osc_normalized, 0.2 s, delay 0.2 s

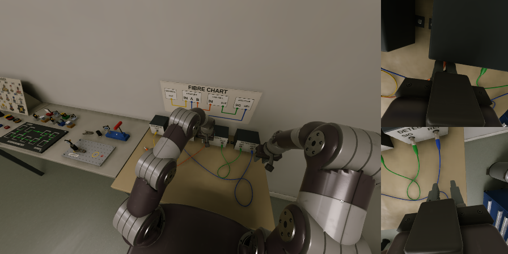R 453 -254 1010, 21 0 -98, -1 -100 0, 30. L 570 46 933, 21 0 -98, 0 -100 0, 11. Base. Camera 23 18 1611, 69 17 -71, 24 -97 0

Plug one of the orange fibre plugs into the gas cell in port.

[0.000, 0.000, 0.000, 0.000, 0.000, 0.000, 0.37, -0.001, 0.002, 0.002, 0.001, 0.004, 0.001, 0.37, 0.000, 0.000, 0.000]
